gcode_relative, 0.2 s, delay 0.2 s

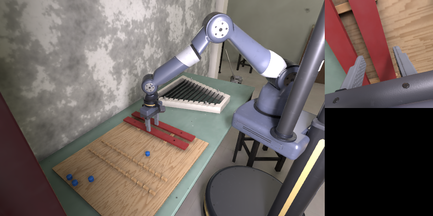R 382 470 59, 0 0 -100, -29 96 0, 51. Base. Camera -247 852 615, 70 -49 -53, -59 -81 -3

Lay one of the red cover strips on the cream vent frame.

G91 G1 X-0.1 Y-0.2 Z-13.0
